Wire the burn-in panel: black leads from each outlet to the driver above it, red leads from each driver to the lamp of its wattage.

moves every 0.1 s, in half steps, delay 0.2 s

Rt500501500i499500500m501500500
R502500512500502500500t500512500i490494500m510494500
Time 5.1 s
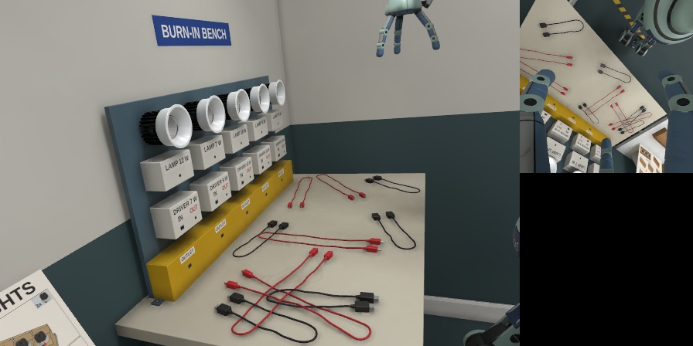C516 R601503523500600500487500401142t500418647i571541647m429541647e658466463

R504500528500506500500
R505518545499510497500t500511499i491495499m509495499
R507546561495514491500t500507499i491495499m509495499
R509570571498512490500t500506500i490495500m510495500
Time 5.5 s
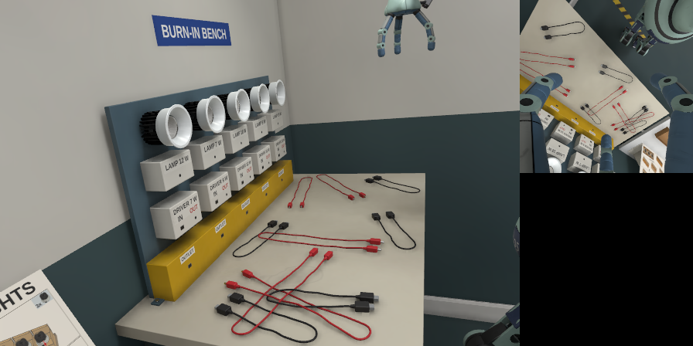C516 R601504527501600500484500401126t500429647i561535647m439535647e657466465

R508584577506508492500t500505500i490494500m510494500
R509588576513502495500t500506500i489494500m511494500
R510592574520496498500t500507500i490494500m510494500
R510592574529490499500t500508500i490494500m510494500
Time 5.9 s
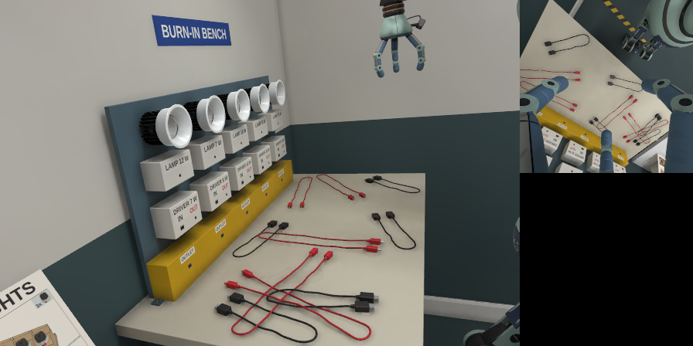C516 R603520543507600500477502403105t500437647i551529647m449529647e651467473

R510594574531486498500t500508500i490494500m510494500
R509594571533482499500t500508500i490494500m510494500
R509594571533478499500t500509500i490494500m510494500
R512596570533474499500t500510500i490494500m510494500
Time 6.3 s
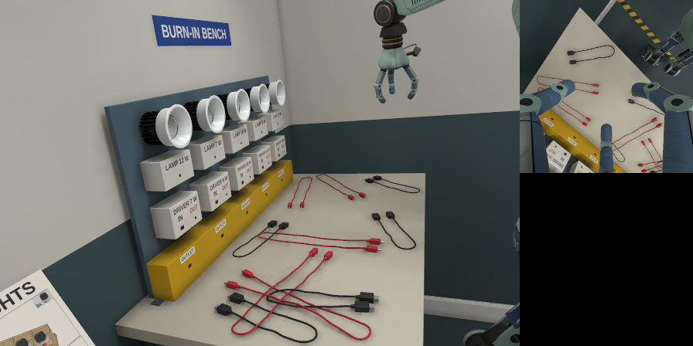C516 R606538558508598517484518403083t500445647i540523647m460523647e649468476

R512596570533472499500t500512500i490494500m510494500
R511596567532470501500t500512500i490494500m510494500
R510600569530466502500t500512500i495497500m505497500
R511598567526466505500t500512500i496498500m504498500
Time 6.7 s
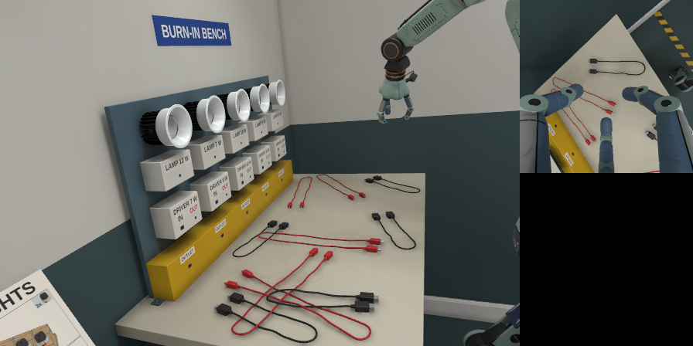C516 R609561576503591542504542409054t500459647i527516647m473516647e647469480

R511598567526468506500t500501499i498499499m502499499
R511600566525468508500t500508497i487492495m513492495
R511604566521468511500t500505500i499500500m501500500
R512596559519472512500t500511498i489494496m511494496
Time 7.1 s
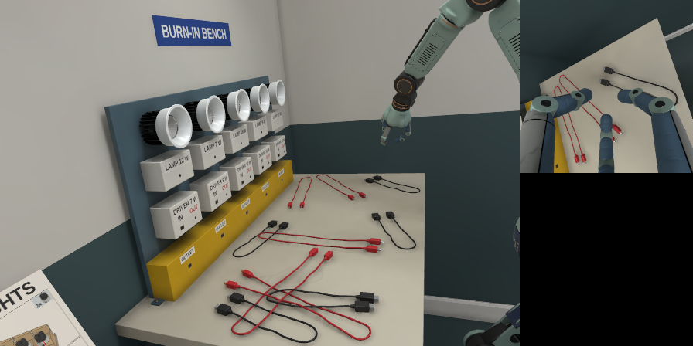C516 R611583591489582557524558422039t500469646i522513646m478513646e643474492

R512584553517476511500t500518493i481489488m519489488
R509570541515480511500t500501500i500499500m500499500
R505558528509486508500t500494503i511506505m489506505
R504544517507492505500
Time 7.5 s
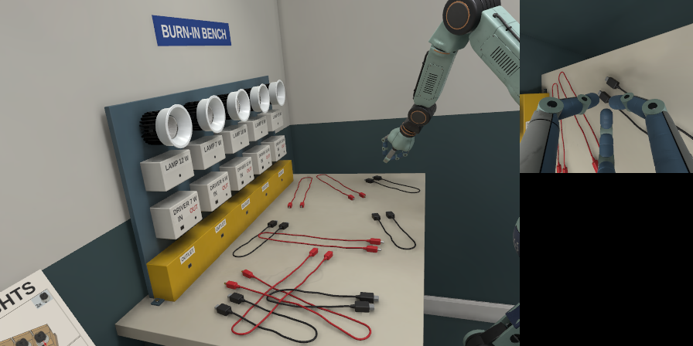C516 R612603603471573562533569435005t500484642i507504639m493504639e640485512

R501530507503496503500
R501516503
R499506502
hold
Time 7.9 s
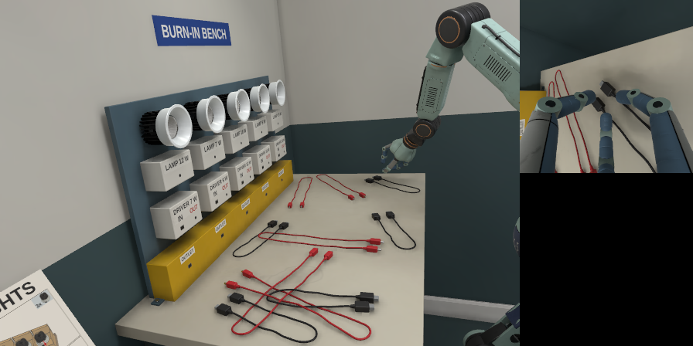C516 R613611606465570563534572439033t500475646i521512647m479512647e640493522

hold
R499500502
R489504517
R477508534
R474510541
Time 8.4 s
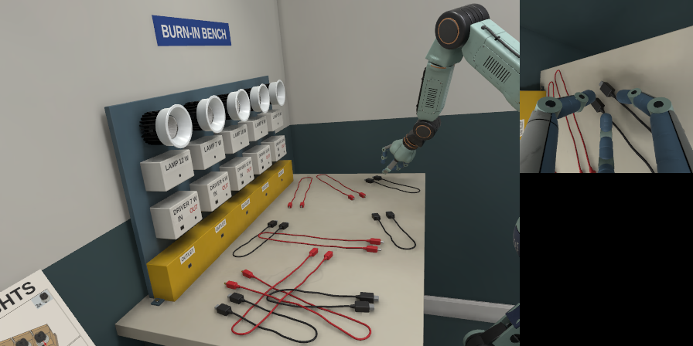C516 R613612606465569563534572439034t500474646i522512647m478512647e640494523

R475512539
R484520523500498500500
R494530508
R500530500
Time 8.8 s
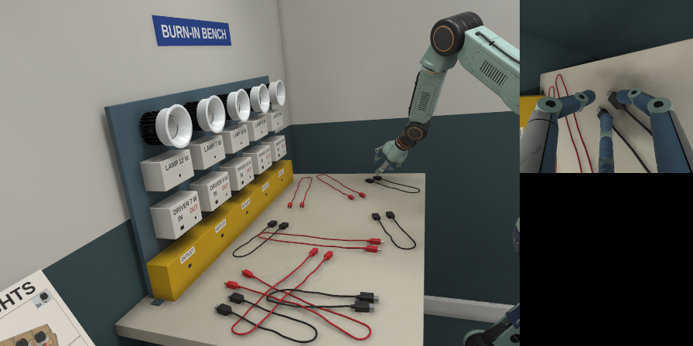C516 R608614614465570563534572439034t500475646i522512647m478512647e638499527

R501526498
R500520500
R500514500t500505500i495498500m505497500
R500510500
